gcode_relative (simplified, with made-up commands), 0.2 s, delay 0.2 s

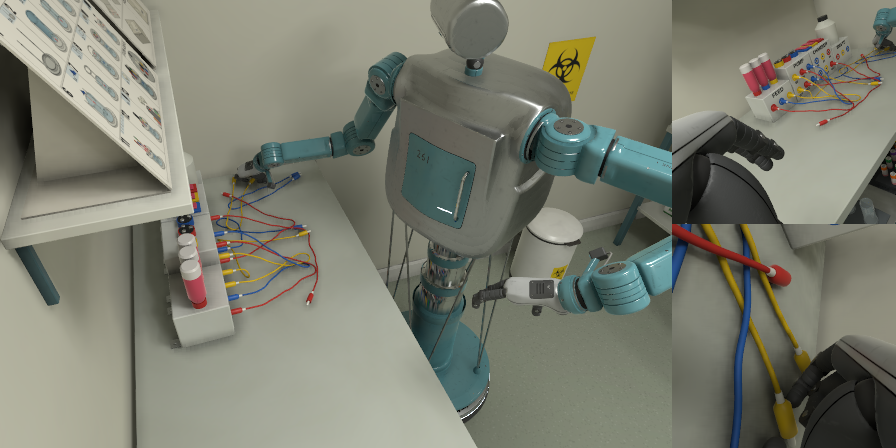R 243 -682 -1, -40 -35 -85, 66 -75 0, 17, tips 17 24 106, 17 69 107, 6 44 74. L 292 328 250, -18 -34 -92, -64 75 -15, 96, tips 15 12 123, 21 -106 124, 4 -106 125. Base. Camera 957 577 978, -51 -58 -64, -75 66 0

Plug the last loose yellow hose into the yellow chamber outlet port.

T1 G91 G1 X3.2 Y2.7 Z-0.8 A0.0 B-0.1 C-4.7 S11.0
T1 M100 (thumb) 1.0 3.7 0.2
T1 M100 (index) 0.9 -2.7 0.1
